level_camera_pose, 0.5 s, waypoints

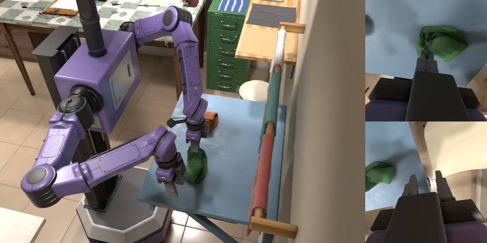R -50 934 660, 16 99 -6, -34 0 -94, 40. L 17 1005 892, 0 100 0, -24 0 -97, 4. Base. Camera 1865, -2 70 72, 100 3 0
R488733415516599494466500406040 L504751473500600500476500403004 B500500500

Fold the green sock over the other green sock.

L501754463500600500464500407002
